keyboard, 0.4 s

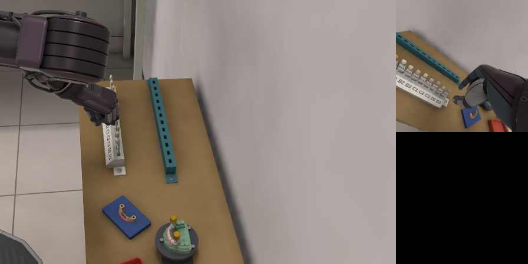R -108 772 793, 11 99 2, 99 -11 7, 9, tips 13 24 105, 13 54 106, 6 37 62, -8 34 55, -18 33 50. Base. Camera 908, 8 70 71, 99 -12 0

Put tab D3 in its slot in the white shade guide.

> a8 r7 s2 x1
